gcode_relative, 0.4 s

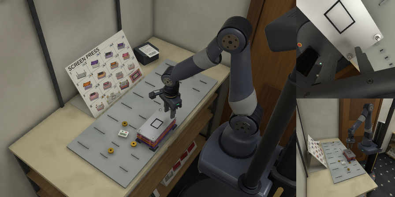R 384 48 130, 0 -1 -100, 93 -37 0, 39. Base. Camera -93 852 1153, 42 -57 -71, -80 -60 -1

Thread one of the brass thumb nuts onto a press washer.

G91 G1 X24.9 Y59.9 Z-1.1 A0.7 B-0.4 C-44.8 S38.5
